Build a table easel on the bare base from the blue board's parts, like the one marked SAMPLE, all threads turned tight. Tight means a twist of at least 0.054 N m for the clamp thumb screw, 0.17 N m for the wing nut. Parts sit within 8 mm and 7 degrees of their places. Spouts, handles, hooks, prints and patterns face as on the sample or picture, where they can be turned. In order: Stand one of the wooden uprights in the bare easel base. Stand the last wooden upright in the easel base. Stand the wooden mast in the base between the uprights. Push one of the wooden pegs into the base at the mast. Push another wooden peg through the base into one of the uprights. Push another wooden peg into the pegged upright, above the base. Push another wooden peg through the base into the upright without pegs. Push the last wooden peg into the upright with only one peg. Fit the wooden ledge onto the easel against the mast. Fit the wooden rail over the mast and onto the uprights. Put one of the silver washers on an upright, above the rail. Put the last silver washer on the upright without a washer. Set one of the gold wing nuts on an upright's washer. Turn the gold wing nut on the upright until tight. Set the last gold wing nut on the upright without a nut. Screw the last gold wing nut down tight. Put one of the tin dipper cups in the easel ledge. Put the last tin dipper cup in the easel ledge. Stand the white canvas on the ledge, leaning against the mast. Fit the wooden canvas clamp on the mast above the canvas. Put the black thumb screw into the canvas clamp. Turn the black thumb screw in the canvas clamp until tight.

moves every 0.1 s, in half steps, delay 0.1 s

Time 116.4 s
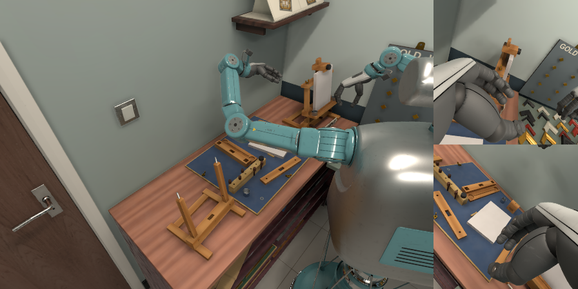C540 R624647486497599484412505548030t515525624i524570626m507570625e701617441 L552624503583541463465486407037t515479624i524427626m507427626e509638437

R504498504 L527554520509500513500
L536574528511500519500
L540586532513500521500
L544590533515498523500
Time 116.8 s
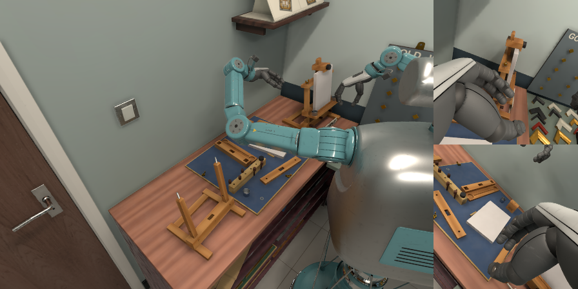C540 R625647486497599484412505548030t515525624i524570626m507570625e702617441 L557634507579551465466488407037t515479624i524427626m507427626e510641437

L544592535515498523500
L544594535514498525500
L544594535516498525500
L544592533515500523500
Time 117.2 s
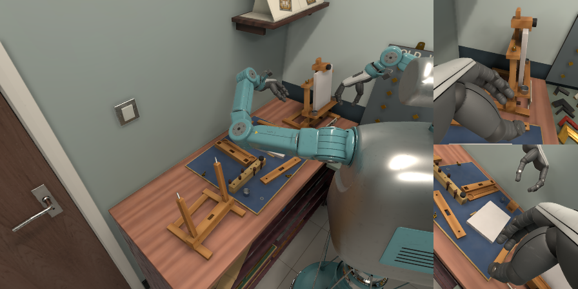C540 R625647486497599484412505548030t515525624i524570626m507570625e702617441 L566654514569567472469493405037t515479624i524427626m507427626e513647439

L544592533515500523500
L544590533516500525500
L540586534516502525500
L532578534516504525500
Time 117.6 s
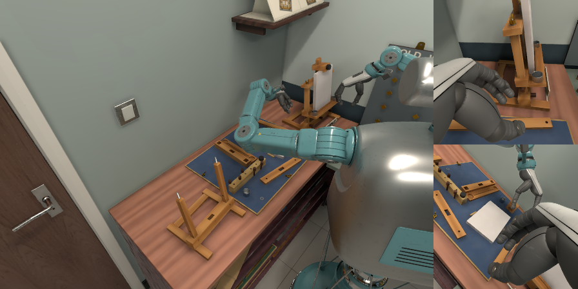C540 R625647486497599484412505548030t515525624i524570626m507570625e702617441 L575675522555581480469498405037t515479624i524427626m507427626e519654442

L522570533516510527500
L514562533516514527500
L506556532514516527500
L504552532514518529500
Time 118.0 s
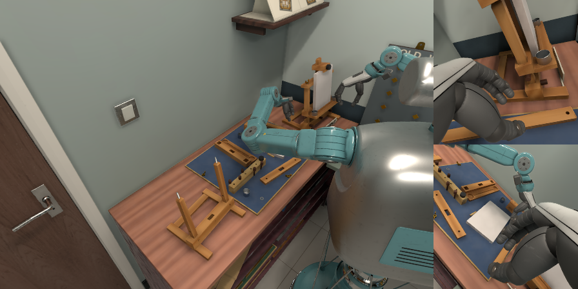C540 R625647486497599484412505548030t515525624i524570626m507570625e702617441 L579691529538592487463502407037t515479624i524427626m507427626e526659447

L504550532516520529500
L502550530516520529500
L502550528514520529500
L502546528514518525500
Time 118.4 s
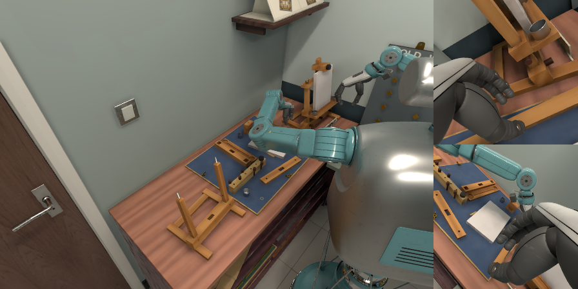C540 R625647486497599484412505548030t515525624i524570626m507570625e702617441 L579702536516598493449502414037t515479624i524427626m507427626e534660453

L503534522511514519500
L501522512507508514500
L500510506
hold
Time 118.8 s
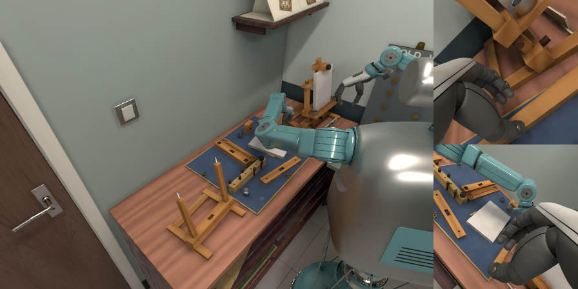C540 R625647486497599484412505548030t515525624i524570626m507570625e702617441 L579709541501600499440500420037t515479624i524427626m507427626e540661456

hold
hold
L498512498
L498524498502502500500
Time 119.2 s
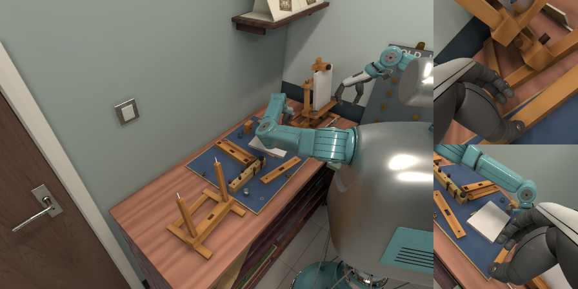C540 R625647486497599484412505548030t515525624i524570626m507570625e702617441 L579710541500600500440500420037t515479624i524427626m507427626e540661456

L500532498
L500532500
L500530500
L500526500
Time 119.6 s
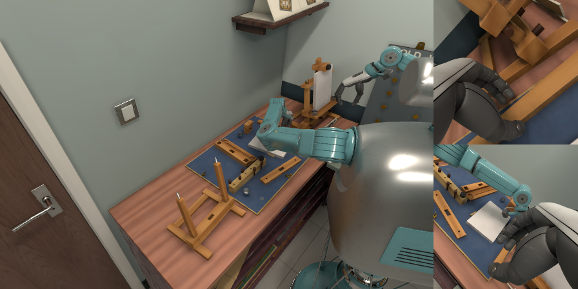C540 R625647486497599484412505548030t515525624i524570626m507570625e702617441 L579717541500600500440500420037t515479624i524427626m507427626e541663455

L500518500
L500510500
L500504500
hold
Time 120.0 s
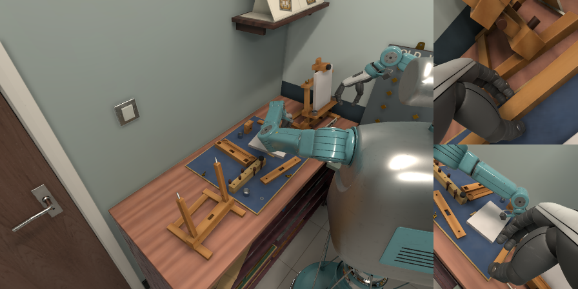C540 R625647486497599484412505548030t515525624i524570626m507570625e702617441 L579720541500600501440501420037t515479624i524427626m507427626e542665455

hold
Lt500495500i500506500m500506500
hold
Lt500495500i500506500
Lt500495500i500506500m500506500
Li500506500m500506500
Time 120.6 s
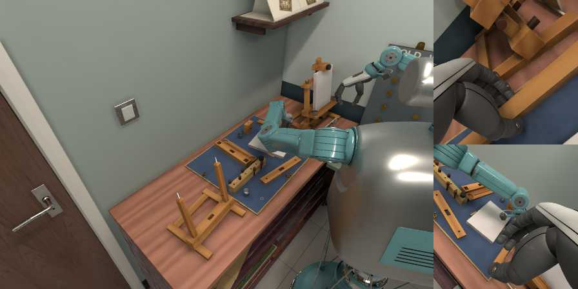C540 R625647486497599484412505548030t515525624i524570626m507570625e702617441 L579720541500600501440501420028t515476624i524432626m507432626e542665455

Lt500500499i500501500m500506500
Lt500491498i499505498m499504498
Lt501481495i498509497m499507496
Lt502473492i498512496m499511495
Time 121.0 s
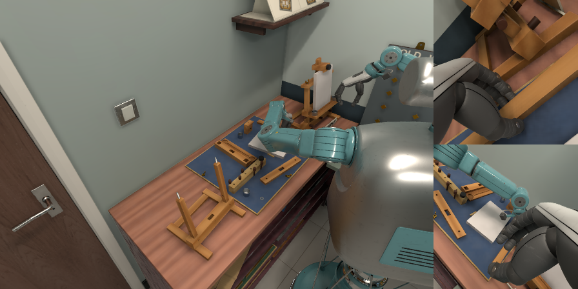C540 R625647486497599484412505548030t515525624i524570626m507570625e702617441 L579720541500600501440501420026t515476624i524435626m507435626e542665455

hold
Lt503474491i498512496m499511495
Lt503474492i498513496
hold
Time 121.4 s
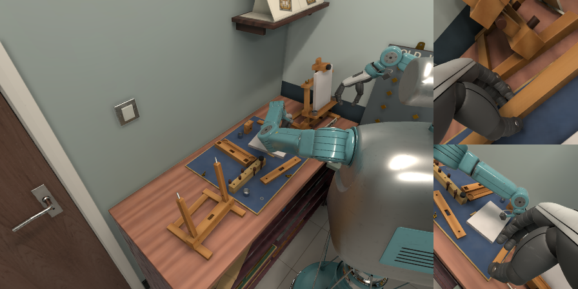C540 R625647486497599484412505548030t515525624i524570626m507570625e702617441 L579720541500600500440500420023t515474624i524436625m506436625e542665455

hold
hold
L500492500
L500480500e488488503
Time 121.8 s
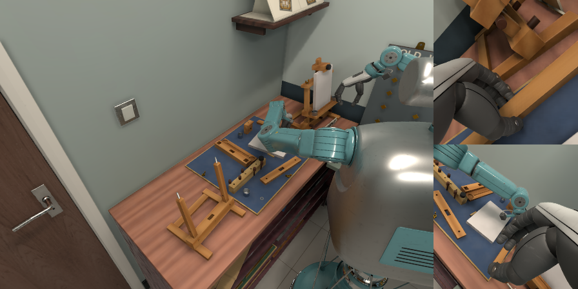C540 R625647486497599484412505548030t515525624i524570626m507570625e702617441 L579720541500600500440500420023t515474624i523436625m506436625e542665455

L500460500
L500446500
L500436498
L498430496500500498500
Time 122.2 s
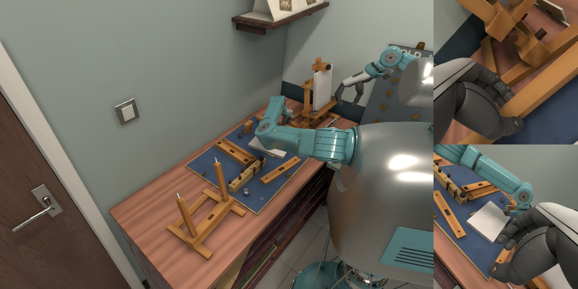C540 R625647486497599484412505548030t515525624i524570626m507570625e702617441 L579711541500600501440500420023t515474624i523436625m506436625e539662455

L489416489504504496500
L481402479508508492500
L476394473511510489500
L476394471511512489500
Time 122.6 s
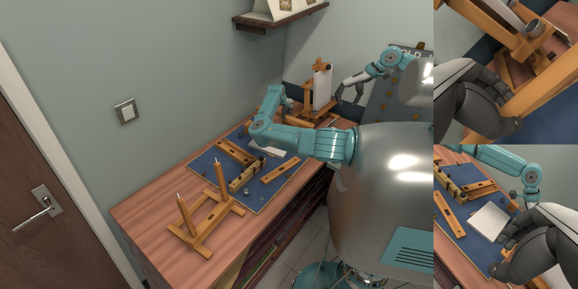C540 R625647486497599484412505548030t515525624i524570626m507570625e702617441 L576692538504600505437506423023t515474624i523436625m506436625e532657454

L476394473509512489500
L476394473509510489500t502475492
L476394473509510489500
L476394473509510489500e469462484
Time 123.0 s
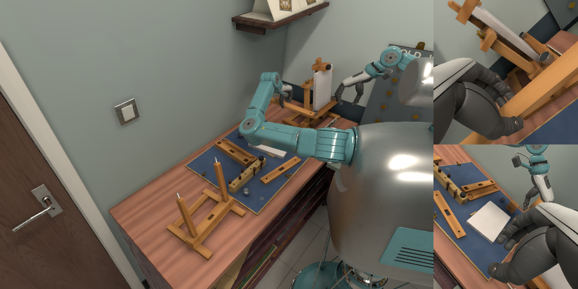C540 R625647486497599484412505548030t515525624i524570626m507570625e702617441 L571670532512598512432517429023t515474624i523436625m506436625e523650449

L476394473509510487500
L476396473511510489500
L476396473511512489500
L476394473509512489500
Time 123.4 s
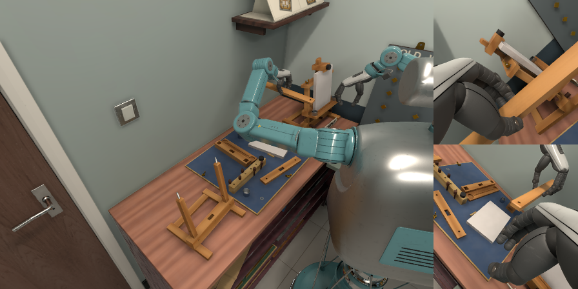C540 R625647486497599484412505548030t515525624i524570626m507570625e702617441 L567647527521596519429528436023t515474624i523436625m506436625e517643446

L478398475509510489500
L479408477509508489500
L485430483508506492500
L489454489504504496500
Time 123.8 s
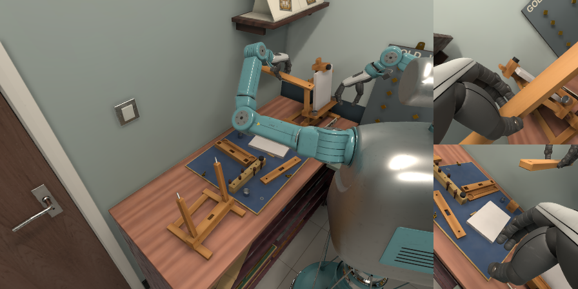C540 R625647486497599484412505548030t515525624i524570626m507570625e702617441 L562627522530592524427538444023t515474624i523436625m506436625e516637446

L496478494
hold
hold
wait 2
Lt501475492m500511496 B499500501
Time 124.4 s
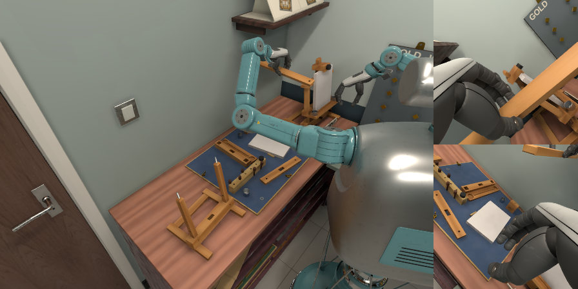C540 R625647486497599484412505548030t515525624i524570626m507570625e702617441 L562622521531592524427540445023t515474624i523436625m506436625e516635447

B496502506
B488505516
B479508527
B471511538
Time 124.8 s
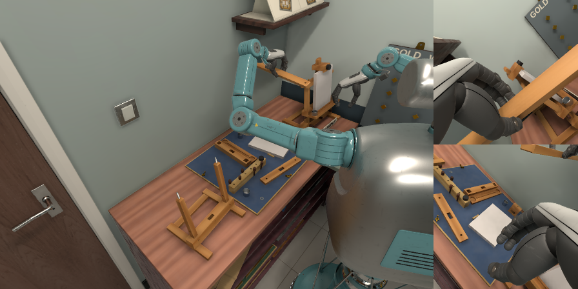C540 R619647484497599484411505545030t515525624i524570626m507570625e698617440 L555623516530592525428539442023t514474624i523436625m506435626e513635443

B464513548
B457515557
B451517564
B446518569
